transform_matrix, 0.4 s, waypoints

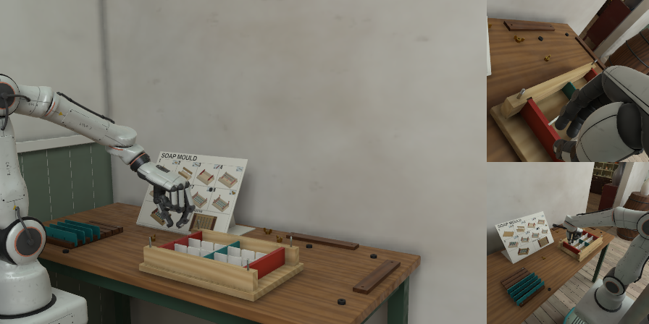R 497 -142 125, 2 -7 -100, 41 -91 7, 12, tips 21 50 176, 33 83 178, 8 83 177, -14 57 94, -31 56 84. Base. Camera -674 -1200 558, 81 56 -16, 56 -83 -2
matrix: 0.912 0.408 0.025 0.497 0.409 -0.910 -0.069 -0.142 -0.006 0.073 -0.997 0.125; gripper: 0.012; thumb: 0.021 0.050 0.176; index: 0.033 0.083 0.178; middle: 0.008 0.083 0.177; ring: -0.014 0.057 0.094; little: -0.031 0.056 0.084
base: 0.000 0.000 0.000

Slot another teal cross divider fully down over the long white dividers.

matrix: 0.699 0.715 0.027 0.501 0.716 -0.698 -0.031 0.006 -0.004 0.040 -0.999 0.114; ring: -0.014 0.057 0.093; little: -0.030 0.056 0.083
